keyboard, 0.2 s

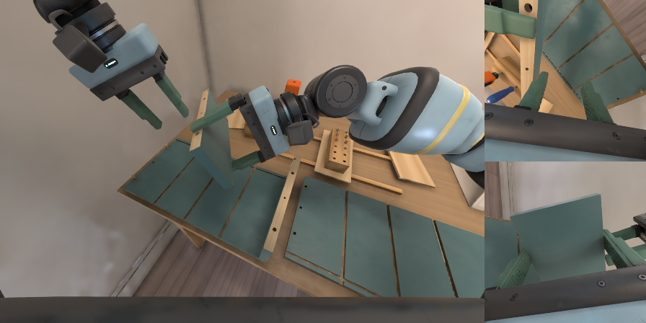R -48 212 209, -90 41 -16, -43 -90 9, 99. L -139 178 263, 33 94 7, -92 34 -17, 50. Base. Head 0 50. Camera 446, 0 77 64, 100 0 0

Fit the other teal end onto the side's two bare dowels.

R> a25 f18 s2 i4 q3 j4 x19
